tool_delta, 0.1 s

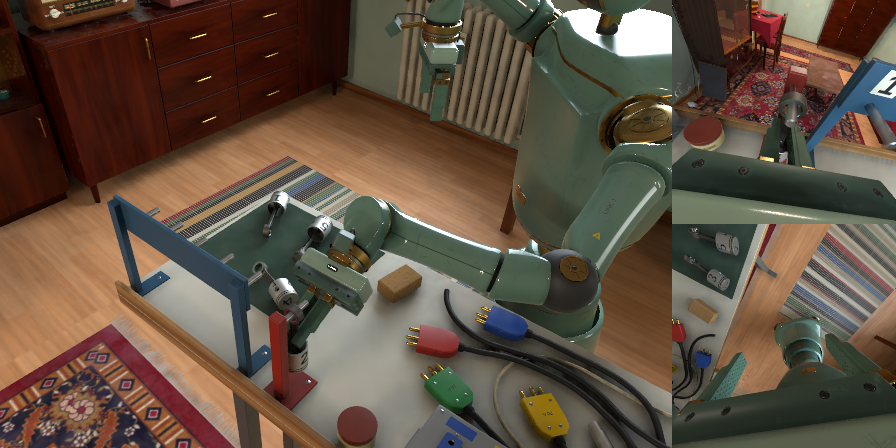R 197 467 978, 0 100 0, -5 0 100, 110. L -41 613 514, -55 42 -72, -79 1 61, 11. Camera 1606, 2 62 78, 100 -3 0

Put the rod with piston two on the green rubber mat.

R500500500 L500501499500500500489
